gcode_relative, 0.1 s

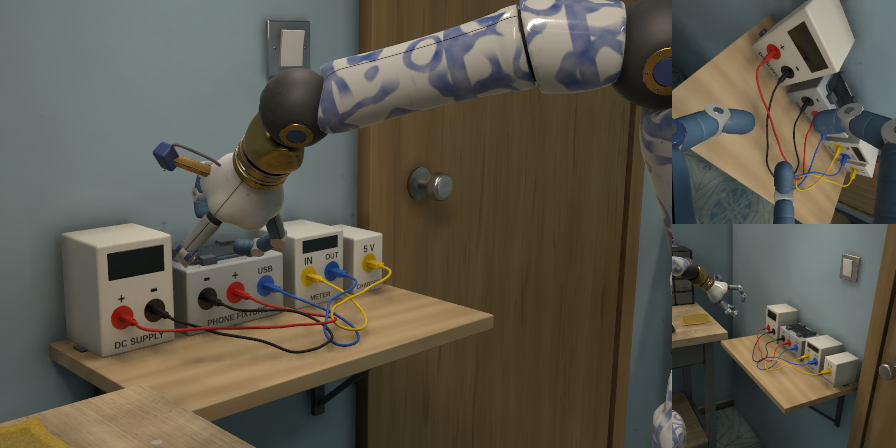R 542 296 177, 75 -11 -65, 20 -90 38, 53, tips 0 -35 136, 30 17 136, -30 17 136. Base. Camera -285 869 398, 72 -67 -20, -68 -73 0

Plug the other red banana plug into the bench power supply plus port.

M2
